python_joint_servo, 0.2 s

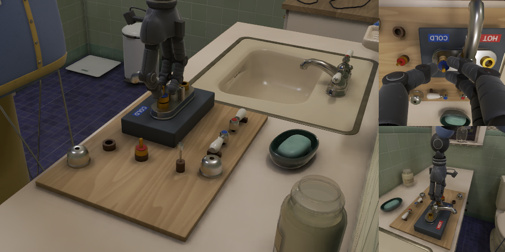R joints 121 19 -108 123 -68 20 102, 577 32 123, 0 0 -100, -2 100 0, 14, tips 0 -19 176, 15 18 179, -15 17 178. Torso joints 539. Camera 1051 -683 543, -42 74 -52, 86 51 3
arm.servo_j([2.110, 0.323, -1.880, 2.140, -1.185, 0.357, 1.783])
arm.gripper.move(0.014)
arm.move_thumb(0.000, -0.019, 0.176)
arm.move_index(0.015, 0.018, 0.179)
arm.move_middle(-0.015, 0.017, 0.178)
torso.move(0.539)

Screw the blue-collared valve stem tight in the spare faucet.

arm.servo_j([2.125, 0.319, -1.901, 2.141, -1.162, 0.357, 1.389])
arm.gripper.move(0.015)
arm.move_middle(-0.015, 0.018, 0.178)
